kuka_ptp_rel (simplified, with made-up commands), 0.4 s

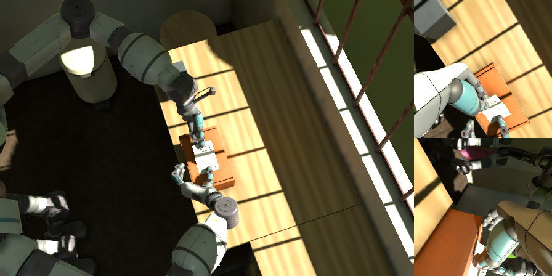R joints 95 44 -90 83 -30 68 5, 704 -60 861, 27 86 -43, -95 30 -1, 79, tips 20 8 153, 30 108 155, 6 108 154. L joints 108 39 -93 95 -87 67 -36, 753 31 890, 1 -82 -57, 2 -57 82, 0, tips 22 -48 153, 30 -63 154, 6 -64 154. Torso joints 444. Base. Camera 618 -683 2644, 9 38 -92, 96 -29 -3

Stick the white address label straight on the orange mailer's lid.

R: PTP_REL {A1 -0.58, A2 -0.38, A3 0.00, A4 -0.66, A5 -0.14, A6 0.03, A7 -0.55}
R: GRIP(80.1)
R: SET_thumb({thumb_x 1.0, thumb_y -0.6, thumb_z 0.4})
L: PTP_REL {A1 -0.03, A2 -0.03, A3 0.01, A4 -0.12, A5 0.05, A6 0.01, A7 -0.11}
